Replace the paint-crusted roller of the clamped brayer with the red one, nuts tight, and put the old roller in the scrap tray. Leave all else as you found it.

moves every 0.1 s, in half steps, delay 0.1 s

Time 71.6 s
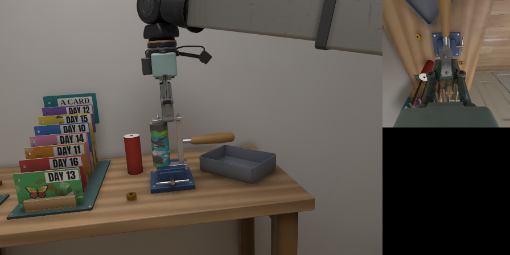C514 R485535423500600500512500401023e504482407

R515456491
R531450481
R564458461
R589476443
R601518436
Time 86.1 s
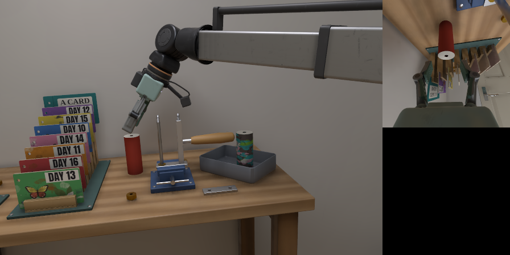C514 R460546442446584502497500400062e509500424

R494556499
R496546500
R498536499
R500524500
R500512500
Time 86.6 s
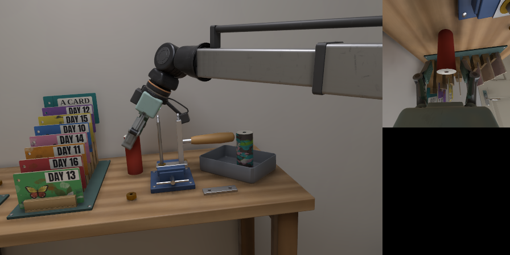C514 R459557442446584502497500400062e508510424

hold
hold
hold
R500500500500500500460
R500500500500500500460
R500500500500500500460
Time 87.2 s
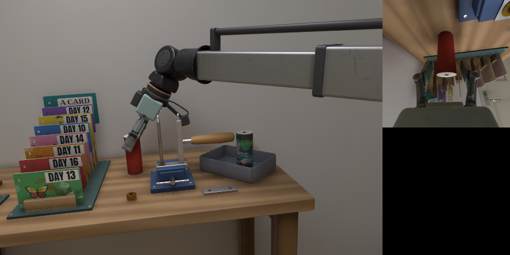C514 R459557442446584502497500400058e508510424

R500500500500500500460
R500500500500500500461
hold
R500498500
R500490500
R500476500
R503450497500502500500
R508424493500504500500
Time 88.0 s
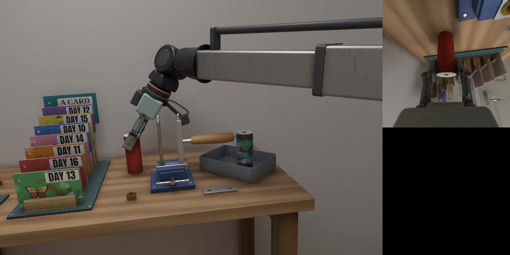C514 R459555442446584502497500400040e508508424

R515400487500508500500
R520384480500512500500
R524374476500514500500
R527372473500516500500
R532372468500516500500
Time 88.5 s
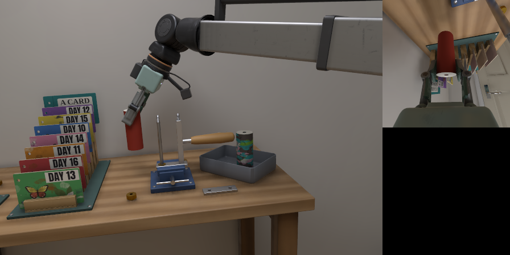C514 R462535439446584505490500400040e511488418

R537376466500516500500
R546386455500516500500
R558404445500518500500
R566434435500516500500
R569466434500514500500
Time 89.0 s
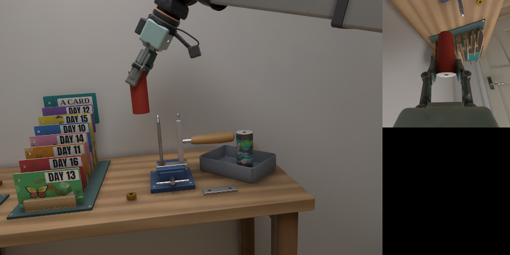C514 R470513431447584511479500402040e520470406

R554496448500510500500
R535512465
hold
hold
R503502497
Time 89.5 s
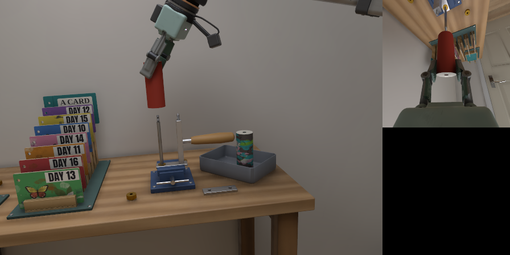C514 R479512422448584514473500404040e526470398

hold
hold
R500500500
hold
R499508502
R499518502
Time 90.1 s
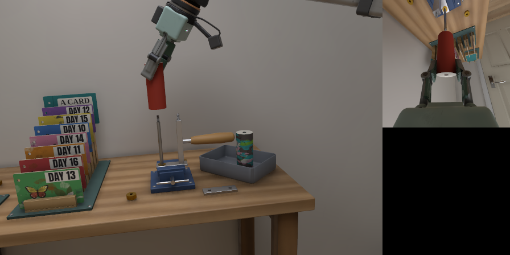C514 R479512422448584514473500404040e527471398

R499526502
R500530500
R500534500
R500540500
R500556500
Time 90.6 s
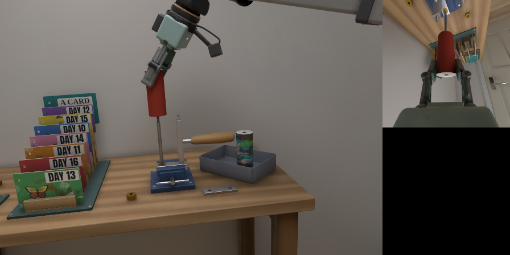C514 R479517422448584514474500404040e527476398

R500570500
R500580500
R500586500
R500586500
R502584501
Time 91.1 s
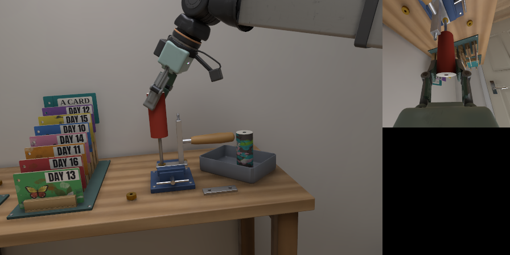C514 R479531423448584514474500404040e527490398

R500572500
R500558500
R500540500
R500530500
hold
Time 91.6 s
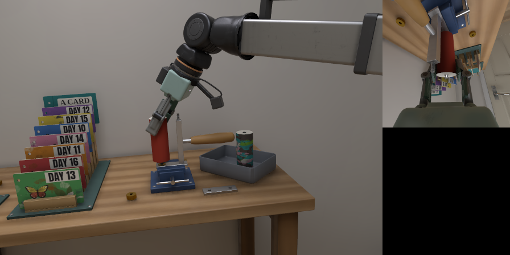C514 R479543422448584514474500404040e527498398

hold
hold
R500504500500500500513
hold
hold
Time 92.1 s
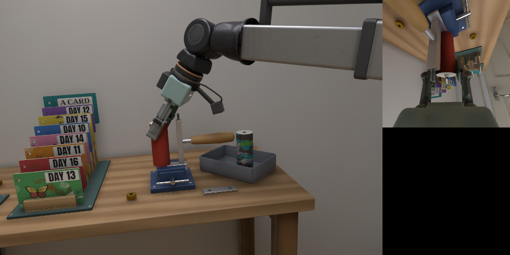C514 R479546422448584514474500404047e527500398

R500500500
R500496500
R500486500
R500468500
R503438499501500498500
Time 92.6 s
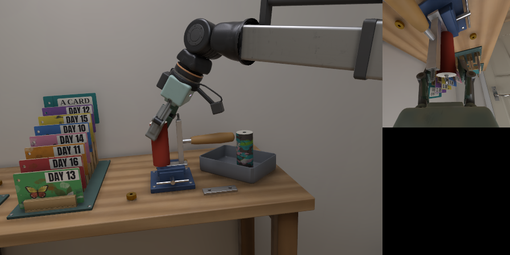C514 R479544422448584514473500404053e527499398

R509412495501496494500
R532404483502490481500
R560412470500482470500
R590454455500478461500
R607500447500474456500
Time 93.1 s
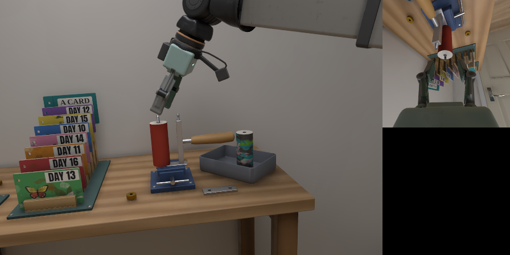C514 R486528419458590512481504402053e528482396

R607552447498472455500
R596588451496472455500
R582616458495472456500
R571626464493472457500
R561628471493474462500
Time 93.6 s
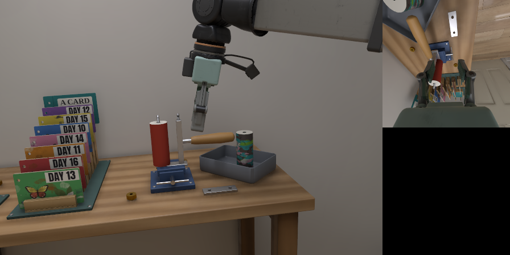C514 R505544409485599504501505400053e532492391

R553620475493476466500
R536598483495484476500
R520572489
R508542497
R503522499
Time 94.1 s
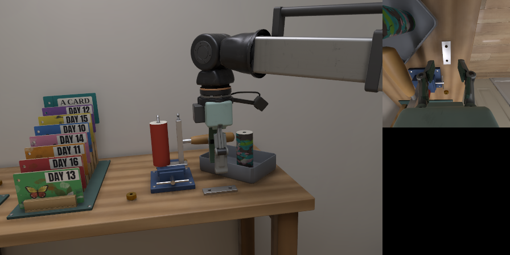C514 R512562406500600500512501401053e531507389

hold
hold
hold
hold
R500512500500500500484
R500526500
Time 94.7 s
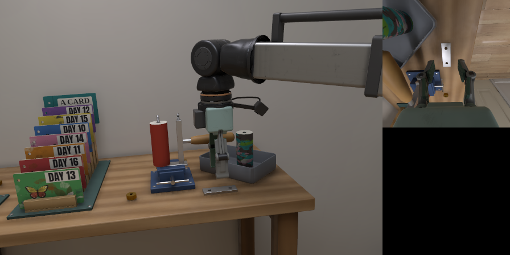C514 R512564406500600501512501401053e531508390

R500544500
R500554500
R500550500
R500540500
R500526500
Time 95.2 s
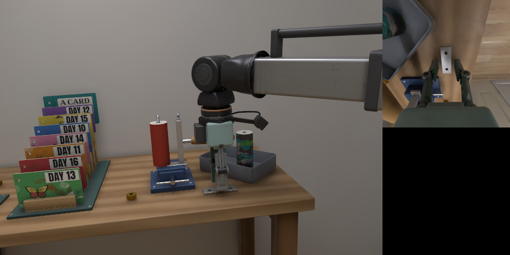C514 R512572406500600501512500401037e530516390

hold
hold
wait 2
R500500500500500500463
hold
hold
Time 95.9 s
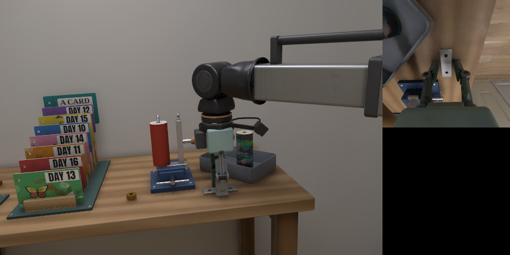C514 R512574406500600501512500401037e531517389

hold
hold
hold
R499494502
R497484501
R494460504
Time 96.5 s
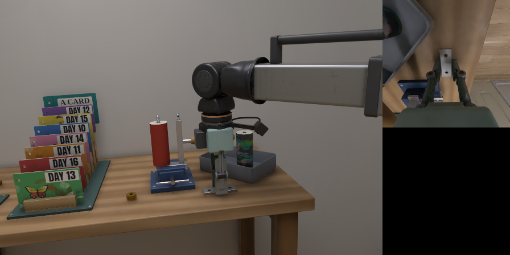C514 R511573406500600500512500401023e530517390

R486434507
R479406513
R473388516
R469374519
R467370520
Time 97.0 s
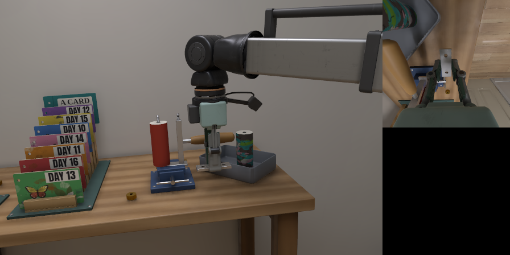C514 R508558408500600501512501401023e528506391

R461370524
R457372527
R442384536
R427402546
R415434554
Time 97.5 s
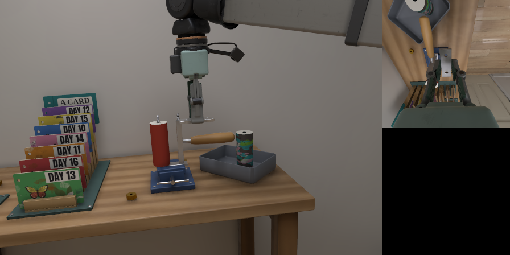C514 R498532415500600501512501401023e517480398

R409470556
R425500545
R451522531
R478526514
hold
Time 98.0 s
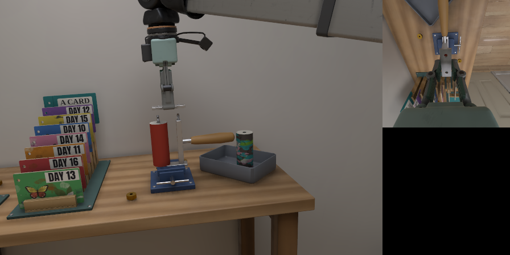C514 R485530423500600500512500401023e504478407

hold
hold
hold
R500506500
R499510502
R499514502
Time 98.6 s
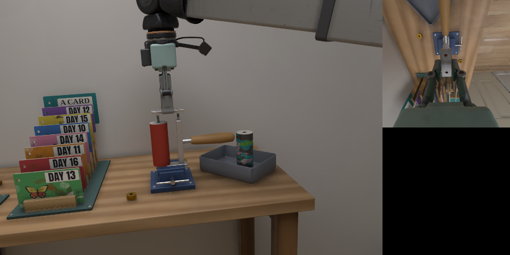C514 R485532423500600500512500401023e504480407

R499514502
R500510500
hold
hold
hold
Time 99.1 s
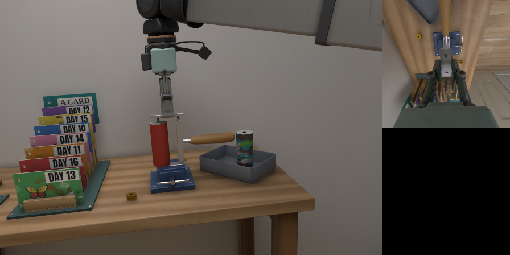C514 R485534423500600501512501401023e504482407

R500506500
R500512500
R500516500
R500516500
R500512500
hold
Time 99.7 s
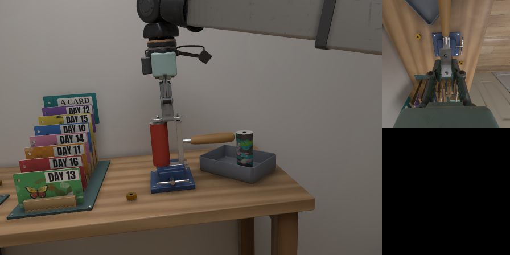C514 R485537423500600500512500401023e504484407

hold
R500502500500500500511
hold
hold
hold
R500498500
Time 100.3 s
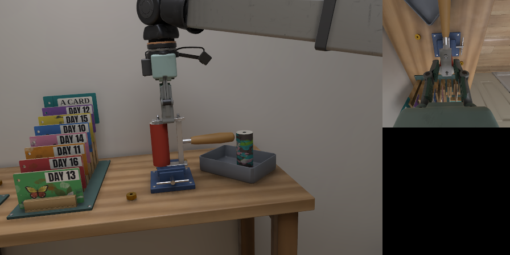C514 R485537423500600500512500401034e504484407

R500488500
R501476503500498500500
R503458517500490500500
R508450536500478500500
R512462562498466499500
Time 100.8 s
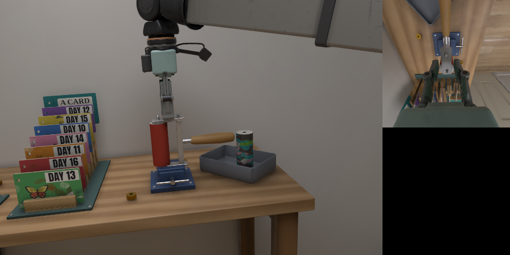C514 R485533424500600501515501401034e504480409

R516484582498458499500
R516520586500454500500
R517550580500452500500
R514576567500450500500
R511592560500450500500
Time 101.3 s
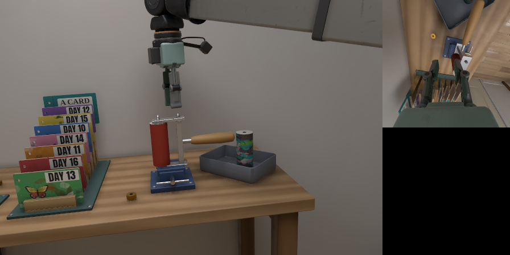C514 R488534439500600500542500409034e506483423

R509602552500450500500
R508608545500450500500
R510608542500452500500
R510604537500456500500
R507584527502466501500
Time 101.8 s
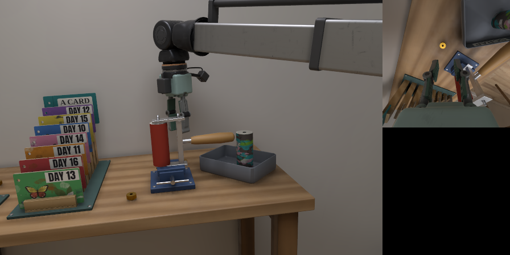C514 R490554449500600500570499429034e508501432

R503562517502478501500
R500536509
R500518504500496500500
hold
hold
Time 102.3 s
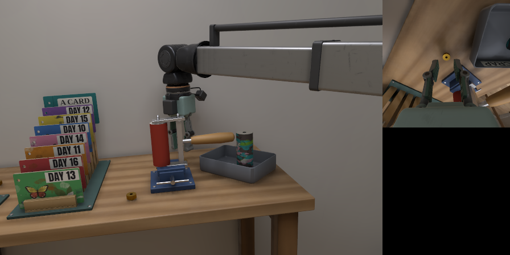C514 R491564452500600500579500438034e508508434

hold
R501510498
R501522498
R501538498
R501550498
R501548498
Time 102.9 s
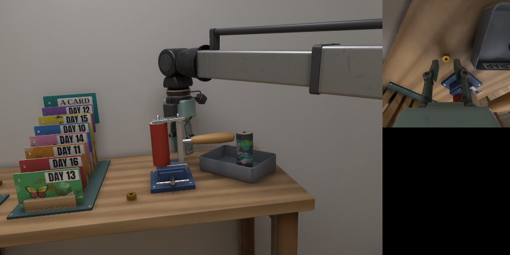C514 R491567451500600500578500438034e508512433

R500540500
R500524500
hold
hold
hold
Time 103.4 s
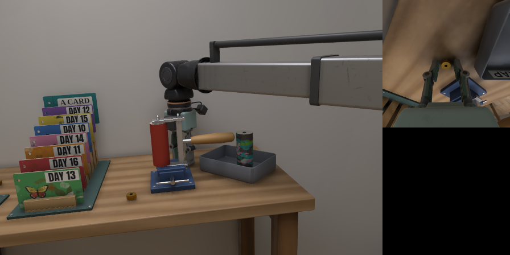C514 R491574451500600500578500438034e508517433

R500500500500500500466
hold
hold
hold
hold
hold
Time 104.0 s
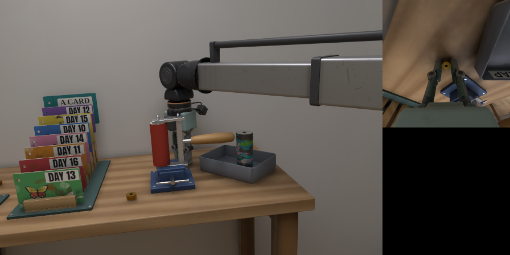C514 R491574451500600500578500438020e508517433

R498498499
R499488497500496500500
R500474496500490500500
R500452491500478500500
R500432485500466500500
R500420480500456500500
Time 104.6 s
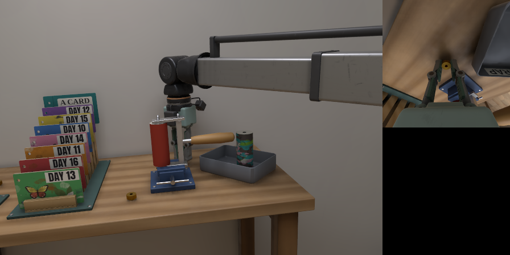C514 R491568450500600500584500446020e508512432

R501414478500450500500
R501412478500450500500
R500412480500448500500
R499412478500450500500
R499414478500448500500
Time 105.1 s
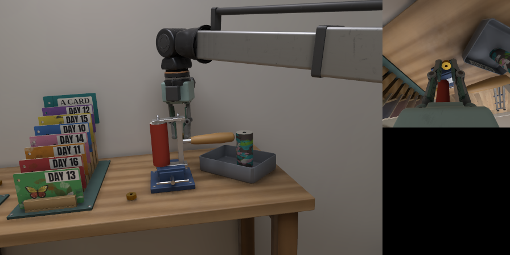C514 R491551446500600500597500477020e508496428

R500416476500450500500
R501420474498448499500
R502422472498450499500
R501426468500448500500
R501432463500450500500
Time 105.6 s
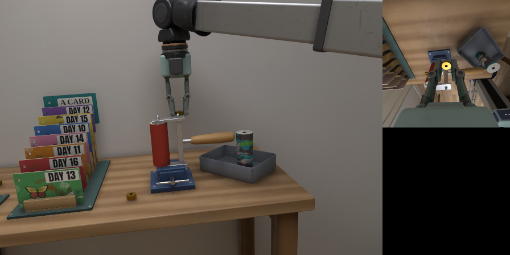C514 R491535441500600500599500511020e508482424

R500438456500448500500
R500454447500450500500
R500470436500448500500
R501492430500450500500
R500510432500452500500
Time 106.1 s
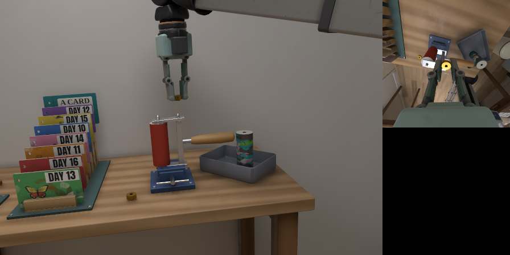C514 R491526430500600500589500545020e509475414

R499524449498460499500
R499530467498472499500
R500526485
hold
hold
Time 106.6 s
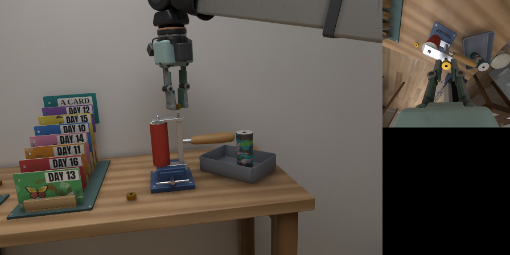C514 R491531423500600500579500561020e509479408

R500500500500498500500
hold
hold
hold
R502504501
R502508501
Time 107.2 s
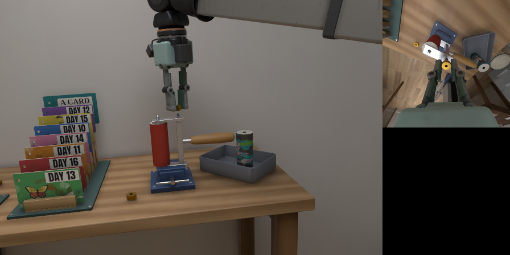C514 R491531423500600500579500561020e509479408

R502514501
R500516500
R500516500
R500514500502504501500
R500510500502526501500
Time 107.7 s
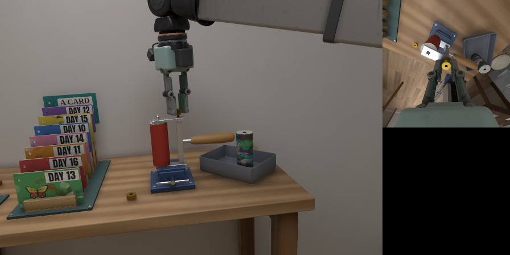C514 R491534424500600500579500561020e509481407

R500506500500556500500
R500504500500592500500
R500504500500622500500
R500504500500640500500
R500504500500650500500
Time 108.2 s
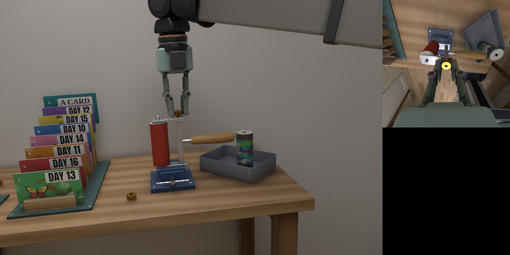C514 R491534423500600500600500507020e510482407

R500504500500654500500
R502504501500656500500
R502504501500656500500
R502504501500656500500
R502504501500654500500
